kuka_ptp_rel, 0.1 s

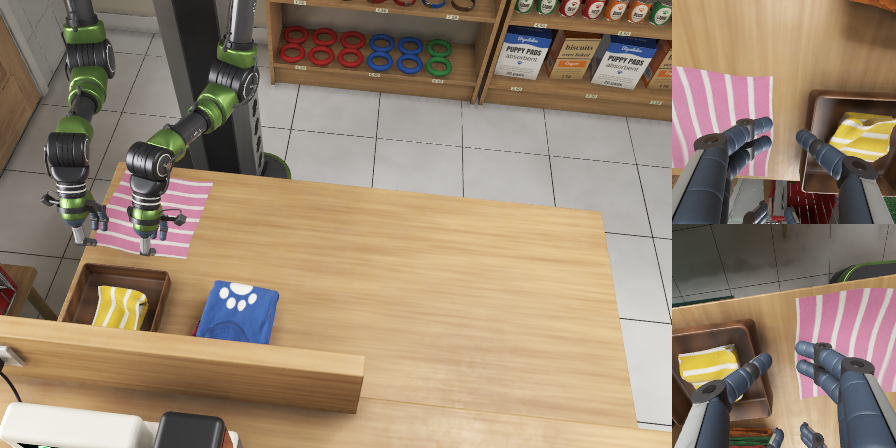R joints -17 16 89 -7 -66 -162, 608 -66 110, -2 8 -100, -100 -2 2, 25, tips 0 -22 146, 12 21 147, -12 21 147. L joints -16 15 90 -8 -66 -161, 606 80 108, -1 -7 -100, 100 2 -1, 25, tips 0 22 146, 12 -21 147, -12 -21 147. Torso joints 673. Base. Camera 1303 588 1356, -55 -6 -83, -17 99 4

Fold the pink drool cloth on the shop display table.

R: PTP_REL {A1 -0.25, A2 -0.94, A3 0.95, A4 -0.43, A5 -0.56, A6 0.06}
L: PTP_REL {A1 -0.25, A2 -1.14, A3 1.22, A4 -0.41, A5 -0.11, A6 0.01}
L: GRIP(25.6)
